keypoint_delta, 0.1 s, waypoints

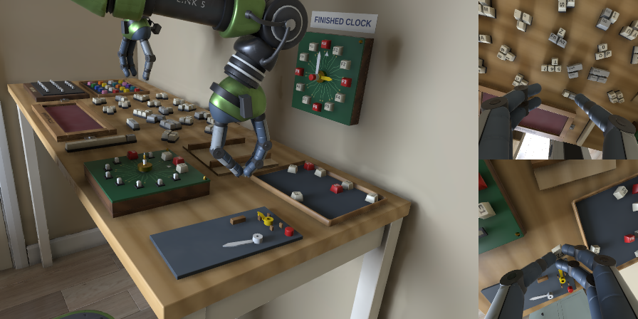R 24 244 585, 15 99 8, 93 -17 33, 2, tips 0 -11 145, 12 14 147, -12 2 144. L -268 174 1046, 1 100 0, 77 -1 -64, 50, tips 0 34 145, 12 -34 146, -12 -33 147. Base. Camera 1129, 2 37 93, 100 -6 0

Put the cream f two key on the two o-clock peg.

R429495506487501489452505509t500506497i500491497m500500499 L499500501505500495498501501t500500500m500500500 B500500500
